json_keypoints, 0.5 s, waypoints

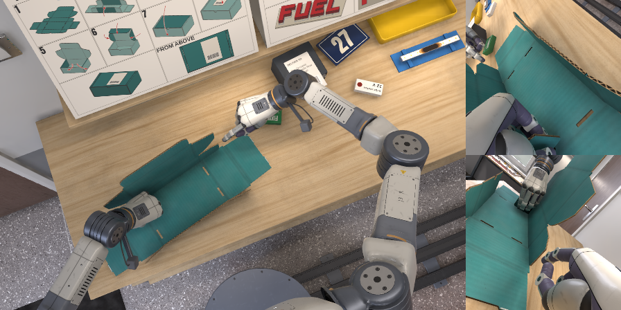R 561 -229 30, 5 34 -94, 13 93 34, 0, tips 33 78 94, 29 109 122, 5 40 64, -10 38 59, -22 38 54. L 479 116 18, 18 12 -98, -2 99 12, 0, tips 15 -38 124, 17 -51 125, 5 -49 123, -12 -46 120, -21 -46 107. Base. Camera 220 -25 1332, 22 -11 -97, -48 -87 -1
{"right": {"points": [555.1, -269.3, 143.2, 559.2, -238.0, 27.0, 561.9, -219.4, 33.8], "thumb": [32.5, 77.9, 94.4], "index": [29.0, 109.4, 121.5], "middle": [5.4, 40.5, 63.7], "ring": [-9.8, 37.7, 58.8], "little": [-22.3, 37.8, 54.3]}, "left": {"points": [457.3, 101.7, 135.5, 478.9, 126.1, 19.6, 479.3, 106.3, 17.2], "thumb": [15.0, -38.5, 123.7], "index": [16.7, -50.9, 124.9], "middle": [4.9, -49.4, 122.5], "ring": [-11.9, -46.5, 120.2], "little": [-20.6, -46.2, 107.3]}, "base": [0.0, 0.0, 0.000]}

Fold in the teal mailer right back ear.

{"right": {"points": [567.0, -220.4, 139.5, 572.0, -188.8, 23.4, 575.1, -170.3, 30.3], "thumb": [32.5, 77.8, 94.4], "middle": [5.4, 40.5, 63.6], "ring": [-9.9, 37.5, 58.6], "little": [-22.2, 37.8, 54.2]}, "left": {"points": [463.3, 105.1, 117.2, 479.2, 131.3, 0.7, 479.7, 111.5, -2.0], "thumb": [18.7, -65.7, 111.5], "index": [19.7, -35.6, 118.2], "middle": [5.0, -46.0, 121.1], "ring": [-12.1, -46.1, 120.1], "little": [-27.2, -47.5, 108.3]}, "base": [0.0, 0.1, 0.000]}
